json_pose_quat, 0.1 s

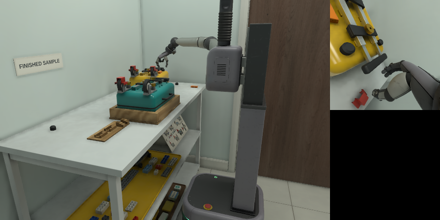R 554 -504 903, 5 -18 -98, 97 24 0, 44, tips 12 11 104, 20 68 106, 5 68 106, -8 33 56. Base. Camera -86 1236 1153, 32 -89 -31, -94 -33 -1
{"arm": {"position": [0.554, -0.504, 0.903], "rotation": [0.073, 0.613, 0.785, -0.057], "gripper": 0.044, "thumb": [0.012, 0.011, 0.104], "index": [0.020, 0.068, 0.106], "middle": [0.005, 0.068, 0.106], "ring": [-0.008, 0.033, 0.056]}, "base": [0.000, 0.000, 0.000]}

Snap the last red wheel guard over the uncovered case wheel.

{"arm": {"position": [0.557, -0.544, 0.860], "rotation": [0.080, 0.602, 0.792, -0.063], "index": [0.019, 0.068, 0.106], "ring": [-0.008, 0.033, 0.055]}}
